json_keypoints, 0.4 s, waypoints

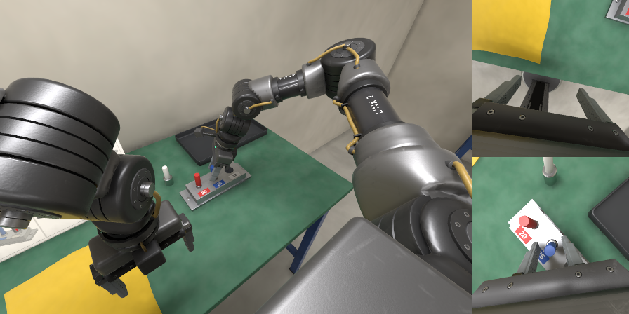R 562 -291 68, 19 32 -93, 87 -49 1, 44. L 315 -32 204, 0 0 -100, 0 -100 0, 110. Base. Camera 117 -51 586, 59 -45 -67, -61 -79 0
{"right": {"points": [538.8, -329.6, 179.7, 534.0, -275.1, 68.3, 589.3, -306.5, 68.6]}, "left": {"points": [315.0, -32.4, 323.6, 315.0, -97.3, 203.6, 314.9, 32.7, 203.6]}, "base": [0.0, 0.0, 0.000]}

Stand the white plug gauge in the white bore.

{"right": {"points": [547.3, -319.6, 222.6, 540.6, -267.3, 110.2, 595.8, -298.8, 110.3]}, "left": {"points": [315.1, -32.4, 323.6, 315.1, -97.4, 203.6, 315.0, 32.6, 203.6]}}
